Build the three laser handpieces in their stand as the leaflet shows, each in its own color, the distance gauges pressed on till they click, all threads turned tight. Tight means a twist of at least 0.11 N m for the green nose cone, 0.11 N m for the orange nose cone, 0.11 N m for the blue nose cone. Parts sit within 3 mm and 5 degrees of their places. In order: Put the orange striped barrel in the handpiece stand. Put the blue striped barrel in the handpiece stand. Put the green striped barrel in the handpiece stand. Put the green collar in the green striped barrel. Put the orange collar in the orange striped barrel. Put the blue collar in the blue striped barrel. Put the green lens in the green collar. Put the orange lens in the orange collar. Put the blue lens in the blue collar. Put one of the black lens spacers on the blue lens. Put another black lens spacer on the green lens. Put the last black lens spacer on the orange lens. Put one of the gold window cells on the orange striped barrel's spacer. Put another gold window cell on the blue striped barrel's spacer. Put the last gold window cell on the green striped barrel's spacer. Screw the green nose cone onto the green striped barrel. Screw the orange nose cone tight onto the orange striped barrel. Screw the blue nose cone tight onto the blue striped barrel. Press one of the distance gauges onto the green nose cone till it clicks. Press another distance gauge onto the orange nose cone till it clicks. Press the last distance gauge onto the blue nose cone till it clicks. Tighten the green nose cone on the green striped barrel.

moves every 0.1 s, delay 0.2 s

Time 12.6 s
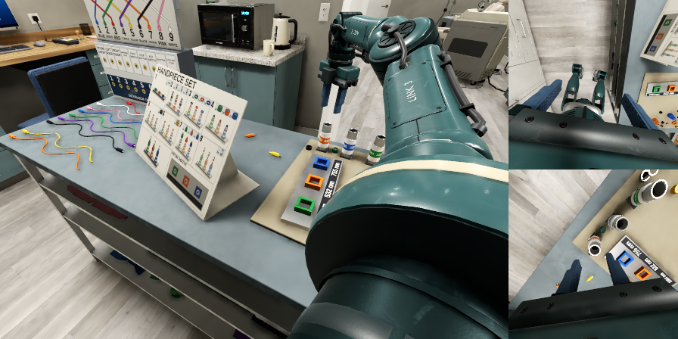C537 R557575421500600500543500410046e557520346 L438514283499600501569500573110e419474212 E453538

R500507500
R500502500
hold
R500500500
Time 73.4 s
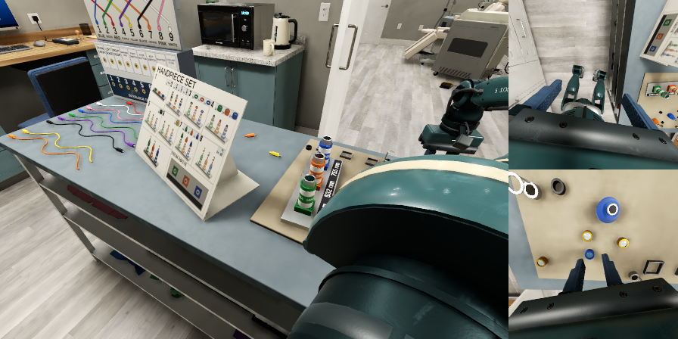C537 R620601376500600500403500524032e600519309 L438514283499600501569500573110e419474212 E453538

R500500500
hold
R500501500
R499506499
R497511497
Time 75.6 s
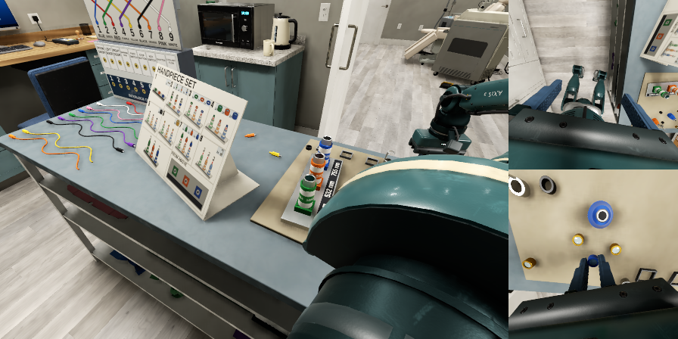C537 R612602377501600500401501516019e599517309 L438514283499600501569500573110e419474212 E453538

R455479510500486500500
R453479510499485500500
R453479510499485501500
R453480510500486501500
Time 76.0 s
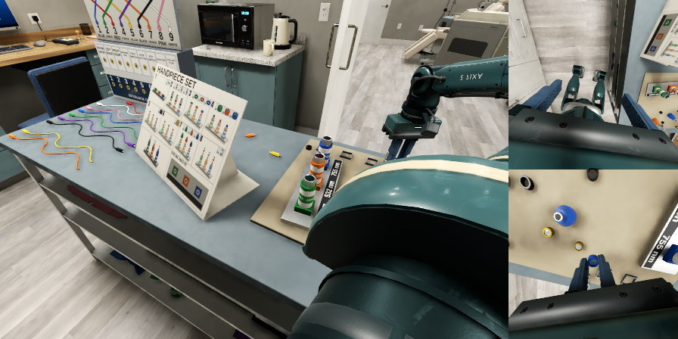C537 R595594381500600500400500497019e598514310 L438514283499600501569500573110e419474212 E453538

R454480510500486500500
R454480510500486500500e493512517
R454480510500486501500
R456481510500487501500
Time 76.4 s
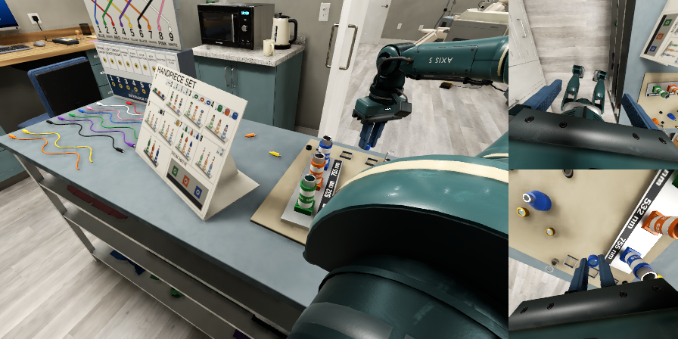C537 R572584386501600500404501472019e595515316 L438514283499600501569500573110e419474212 E453538

R461485508500488500500
R471490506500492500500
R482495504500496500500
R492499502
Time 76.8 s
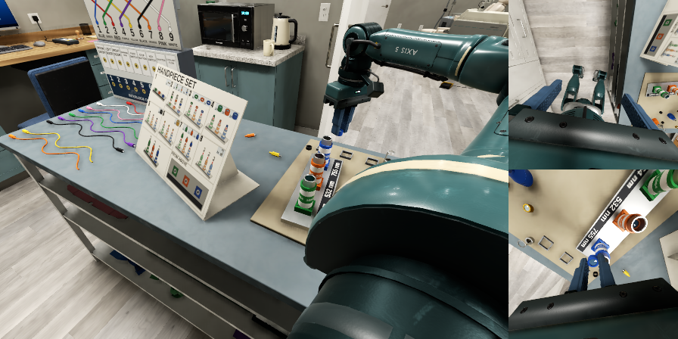C537 R553576390500600500411500454019e590523325 L438514283499600501569500573110e420474212 E453538

hold
hold
R502505502
R503511503
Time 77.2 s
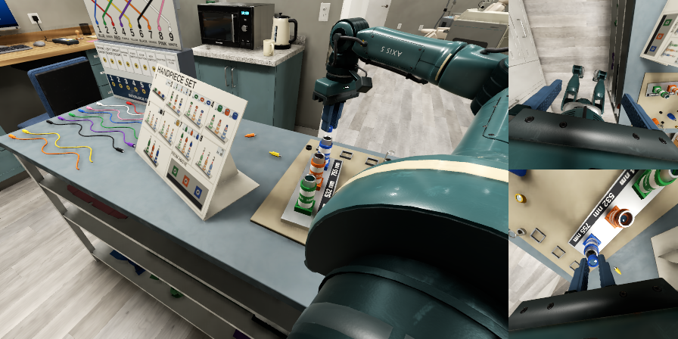C537 R549574391500600500413501450019e588527328 L438514283499600501569500573110e419474212 E453538

R502514503
R501513502
R500511501
R500508500
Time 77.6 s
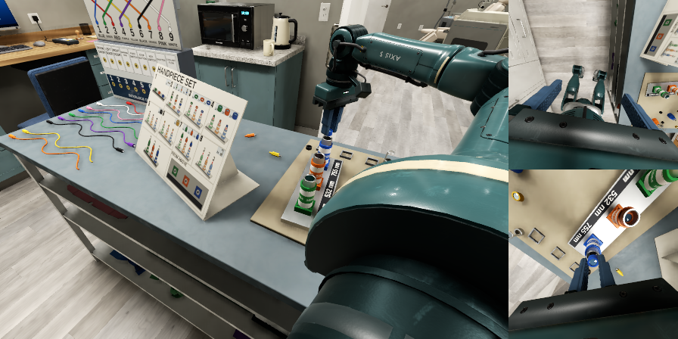C537 R549578392500600500413500450019e588527328 L438514283499600501569500573110e419474212 E453538

R500504500
hold
hold
R500500500500500500510
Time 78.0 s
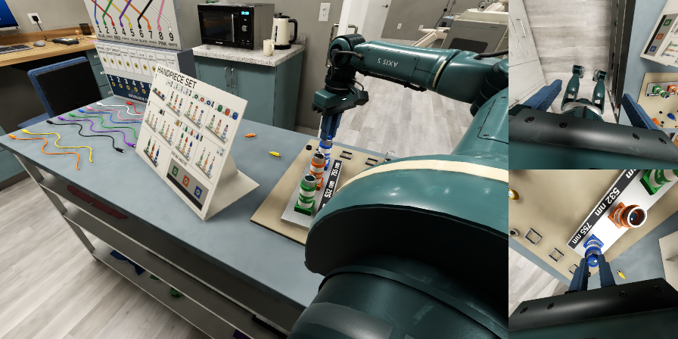C537 R549582392500600500413500450019e588527328 L438514283499600501569500573110e419474212 E453538

hold
hold
hold
R500499500
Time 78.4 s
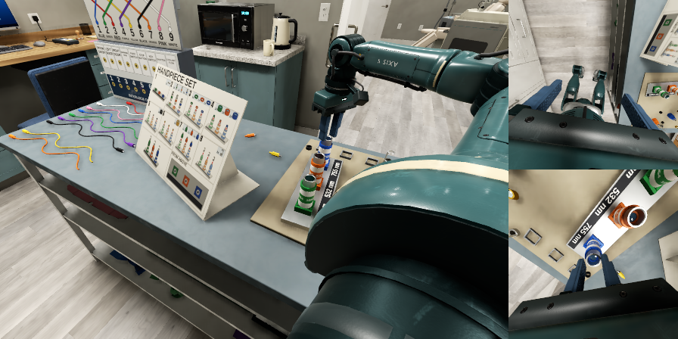C537 R549582392500600500413500450029e588527328 L438514283499600501569500573110e419474212 E453538

R500494501500498500500
R499489505500496500500
R497491518500491500500
R496498529500485500500
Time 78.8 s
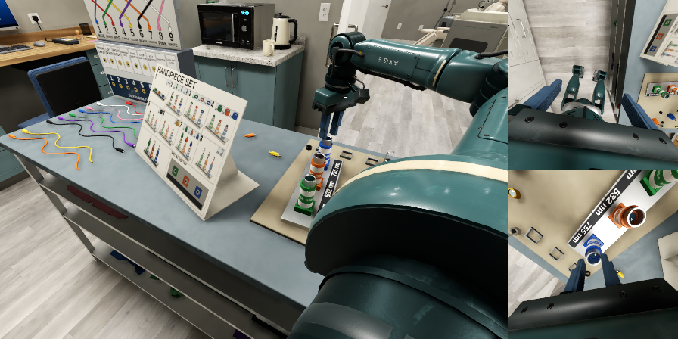C537 R549580393500600500414500449029e588527328 L438514283499600501569500573110e419474212 E453538

R497508533499483500500
R496513533499483500503
R494517532500483500500
R494520530501482499500
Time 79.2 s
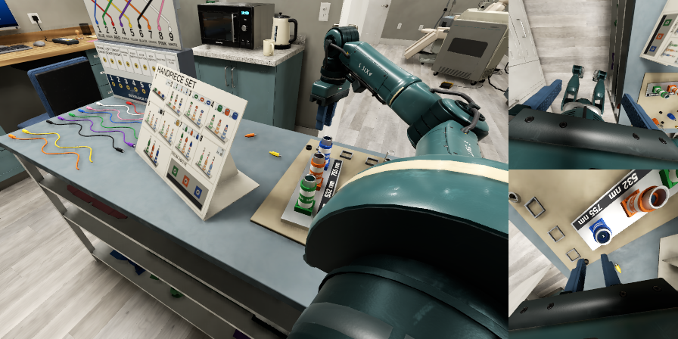C537 R548580405499600499427499432029e578546338 L438514283499600501569500573110e419474212 E453538

R496525526501482499500
R497529522501482499500
R499533516501482499500
R499534511501483499500
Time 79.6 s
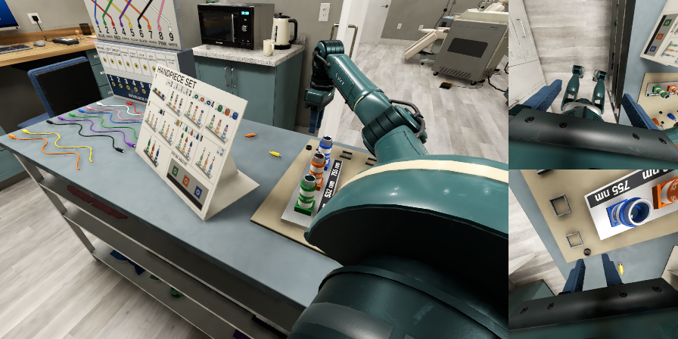C537 R546588416499600499444499417032e562553345 L438514283499600501569500573110e420474212 E453538

R500527506501488500500
R500518503501494500500
R501508501
R500503501
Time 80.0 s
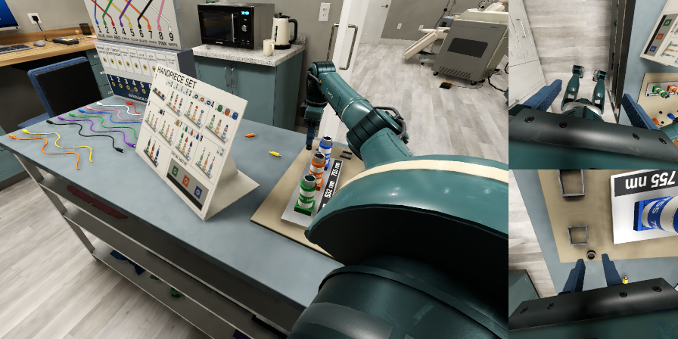C537 R546602421500600499466499406032e556555347 L438514283499600501569500573110e420474212 E453538

hold
hold
R500505500
R501509501
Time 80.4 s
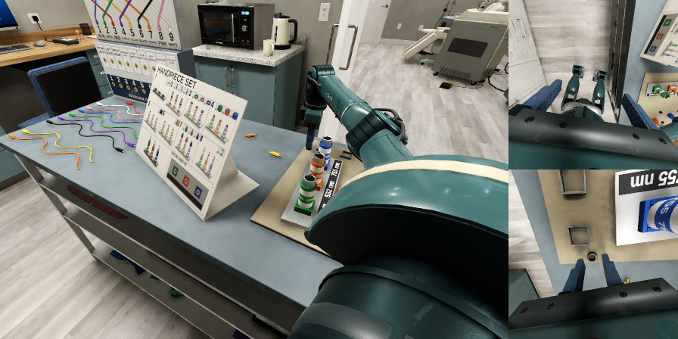C537 R546604421500600500467500406032e556556347 L438514283499600501569500573110e420474212 E453538

R501511501
R500509501
hold
R500501500
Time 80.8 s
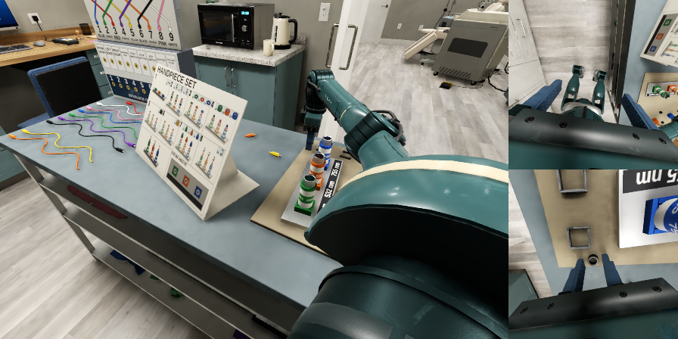C537 R546607422500600500467500406032e555556347 L438514283499600501569500573110e419474212 E453538

R500500500500500500482
hold
hold
hold
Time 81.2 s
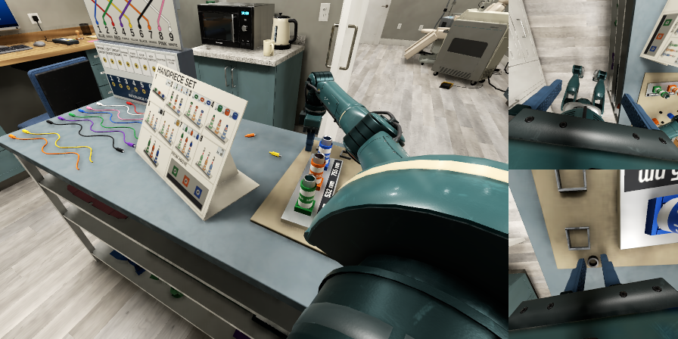C537 R546608422500600500467500406023e555557347 L438514283499600501569500573110e419474212 E453538

R500499500
R500494500500499500494
R500486499
R501473496500498500500
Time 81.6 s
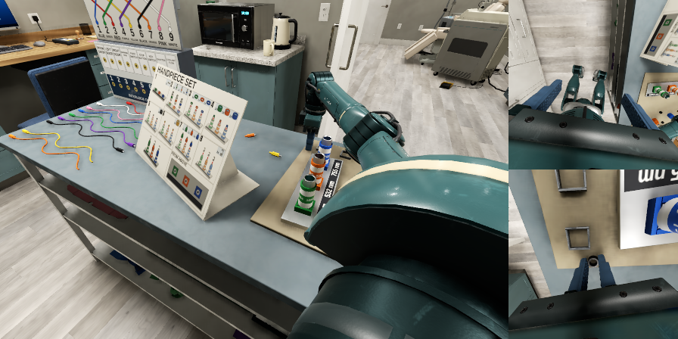C537 R546608422500600500467500406019e555557347 L438514283499600501569500573110e419474212 E453538

R501462492500496500500
R503456483500495500500
R504457474500495500500
R505463467500496501500
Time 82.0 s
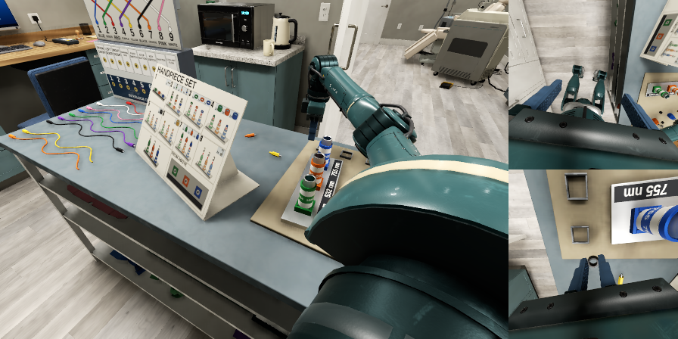C537 R546595419500600500471500404019e559554346 L438514283499600501569500573110e419474212 E453538

R506469462499496501500
R506473460499495500500
R504477462500495500500
R502485470499497501500
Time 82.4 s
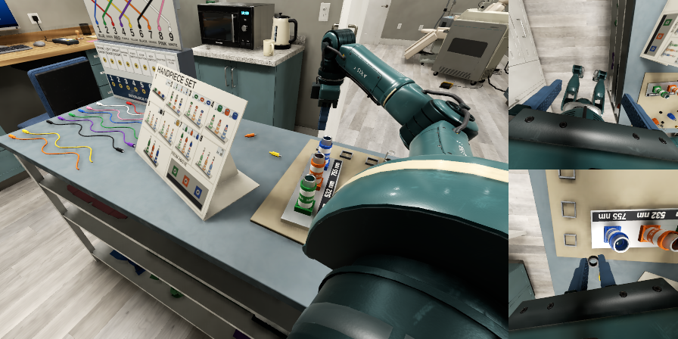C537 R548579404501600501478501402019e576547339 L438514283499600501569500573110e419474212 E453538

R501493481
R501499492
R501500498
hold
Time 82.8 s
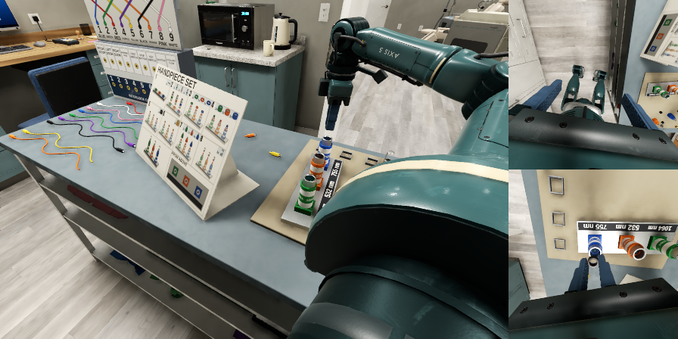C537 R549574393500600500482500402019e587529329 L438514283499600501569500573110e420474212 E453538

hold
R500505499
R500511499
R500514499
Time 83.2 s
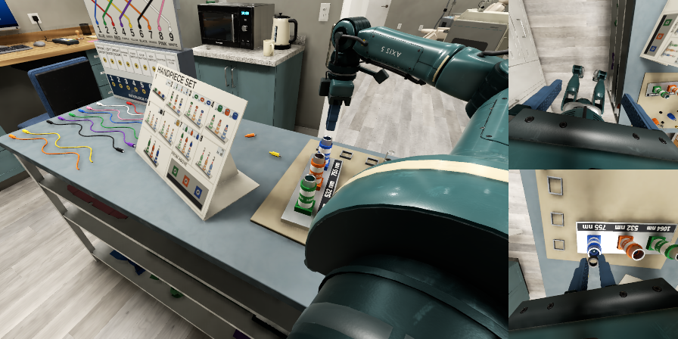C537 R550574392500600500482500402019e588528329 L438514283499600501569500573110e419474212 E453538

R500515499
R500512500
R500508500
hold
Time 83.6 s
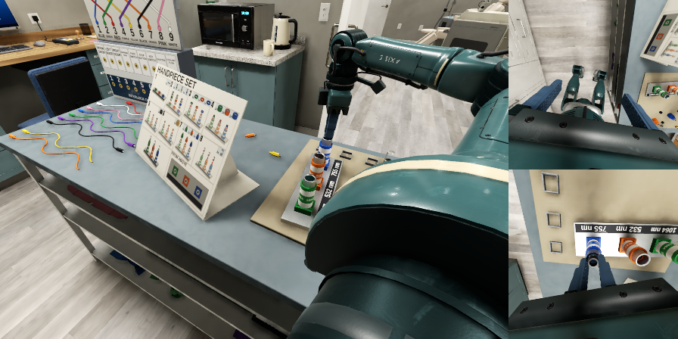C537 R550580392500600500482500402019e588527328 L438514283499600501569500573110e419474212 E453538

R500501500
hold
hold
R500500500500500500510
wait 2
